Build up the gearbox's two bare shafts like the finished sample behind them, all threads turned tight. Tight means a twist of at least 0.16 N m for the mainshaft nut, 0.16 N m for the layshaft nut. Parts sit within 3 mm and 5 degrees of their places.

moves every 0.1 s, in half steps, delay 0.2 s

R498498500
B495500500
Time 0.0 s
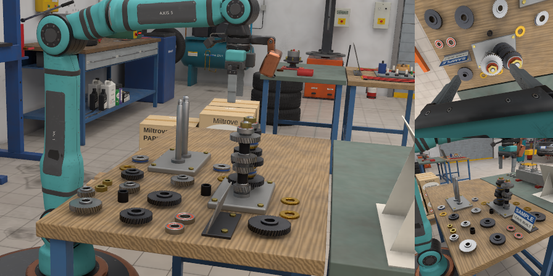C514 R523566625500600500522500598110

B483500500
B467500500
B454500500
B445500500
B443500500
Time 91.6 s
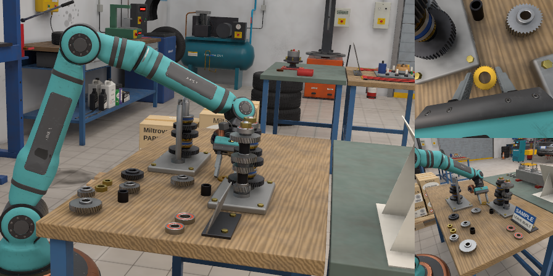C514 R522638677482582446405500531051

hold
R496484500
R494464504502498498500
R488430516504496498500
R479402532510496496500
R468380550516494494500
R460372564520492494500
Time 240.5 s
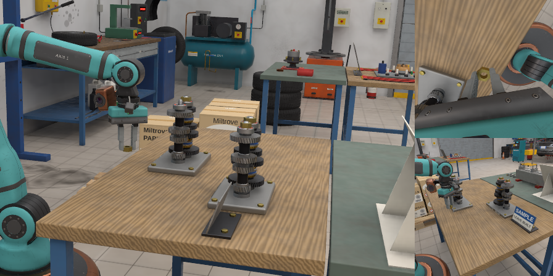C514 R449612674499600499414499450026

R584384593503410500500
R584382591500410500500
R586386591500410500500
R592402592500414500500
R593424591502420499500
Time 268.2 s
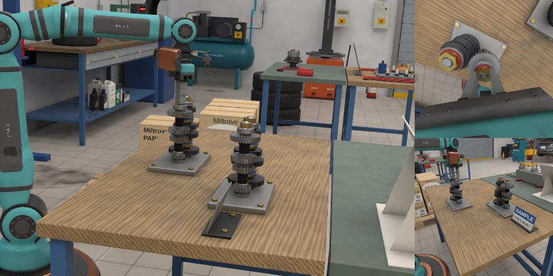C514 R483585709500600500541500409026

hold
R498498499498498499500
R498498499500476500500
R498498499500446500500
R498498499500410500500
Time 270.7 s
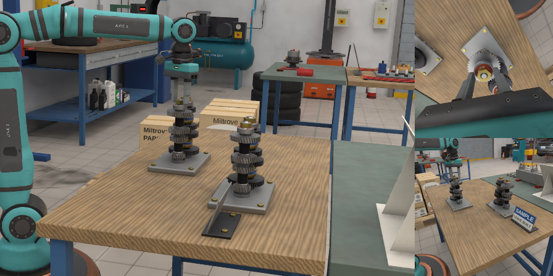C514 R483585709500600500417500556041

R497498499500442500473
R498498499500466500500
hold
hold
R498498500500506502500
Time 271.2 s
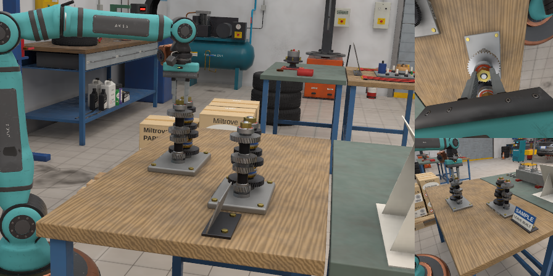C514 R483585709500600500401500510027

R498498500500534500500
R498498500500566500500
R498498500500602500500
R498498500500626500500
R497498499500640500500
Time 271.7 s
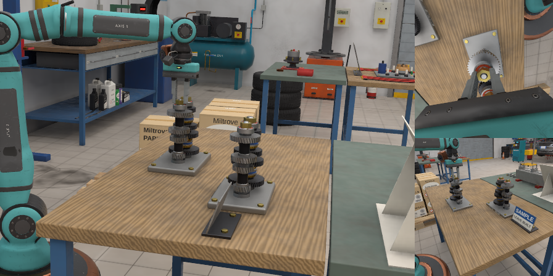C514 R483585709500600500407500537026

R499498498500646500500
R499498499500648500500
R498498499500650500500
R498498499500650500500
R498498500500650500500
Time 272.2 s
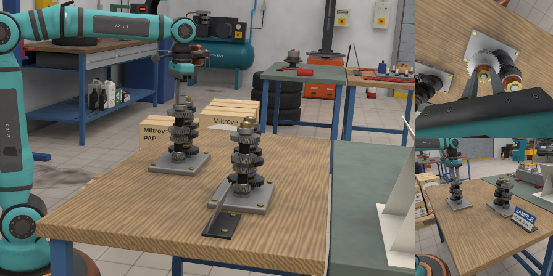C514 R483585709500600500478500598026

R500498498500648500500
R500498498500648500500
R499498498500650500500
R499498498499650498500
R499498499499650499500
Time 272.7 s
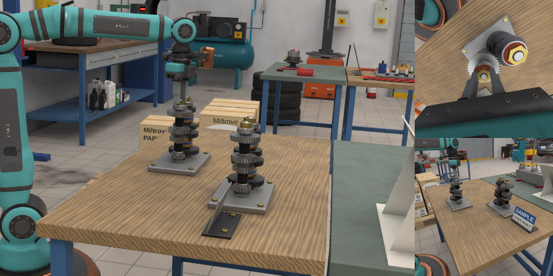C514 R483585709500600500571500570026

R499498497498644499500
R499498497500628500500
R498498498500606500500
R498498498498584500500
R497498496498566500500
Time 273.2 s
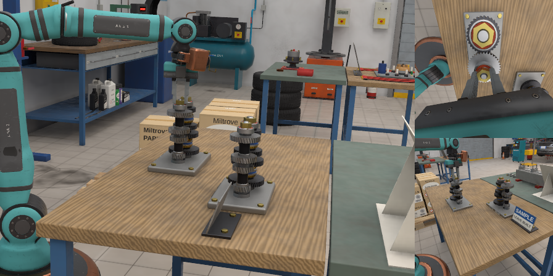C514 R483585709500600500599500485026

R497498497500550500500
R497498497500536500500
R498498496500522500500
hold
hold
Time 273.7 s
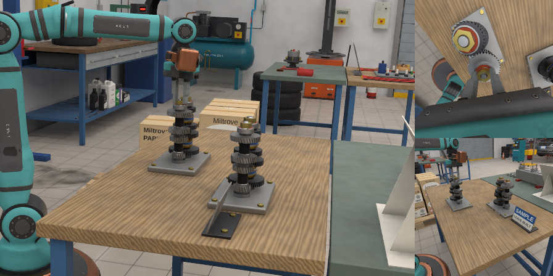C514 R483585709500600500589500454026

hold
hold
R498498497500504500515
hold
hold
hold
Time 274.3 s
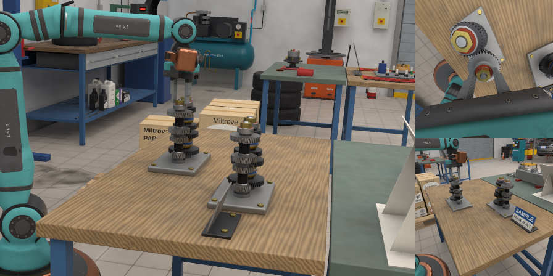C514 R483585709500600500587500451041

R496494500
R496480500
R493462500
R479430496
R463404491500498500540
R437388485500498500540
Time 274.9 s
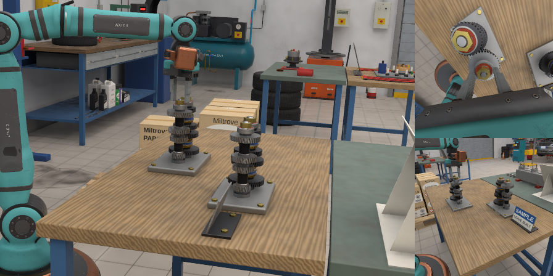C514 R482582709500600500587500451041

R415388480500500500540
R398398475500500500535
R396412474
R412436479
R435458484
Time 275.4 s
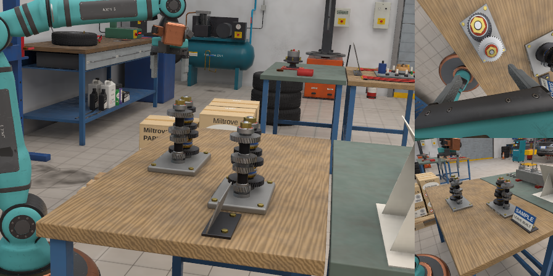C514 R471563706500600500587500451110

R463476492
R479488496
hold
hold
R497498499
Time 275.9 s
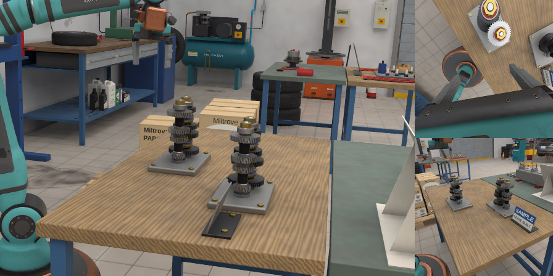C514 R459555703500600500587500451110

hold
hold
hold
hold
hold
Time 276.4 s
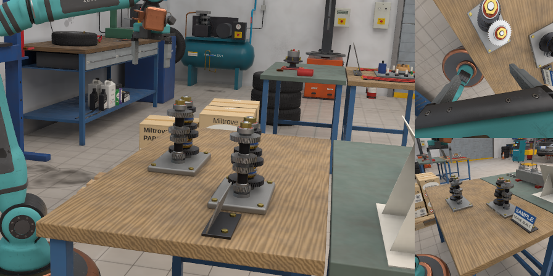C514 R459555703500600500587500451110

hold
hold
hold
hold
hold
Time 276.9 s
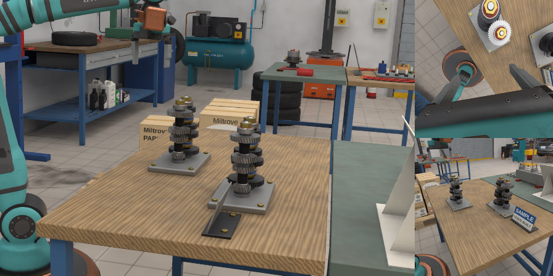C514 R459555703500600500587500451110

done
